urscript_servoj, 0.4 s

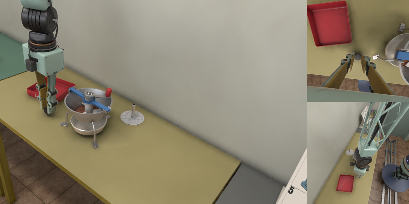R joints -30 50 119 1 11 -151, 602 327 48, 0 0 -100, 0 -100 0, 27. Torso joints 166. Camera 71 -470 714, 71 44 -55, 59 -80 12
servoj([-0.5178, 0.8744, 2.0778, 0.0215, 0.1922, -2.6429])
rq_move(216)
set_torso([0.166])

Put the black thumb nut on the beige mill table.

servoj([-0.5169, 0.9017, 2.0748, 0.0248, 0.1649, -2.6469])
rq_move(254)
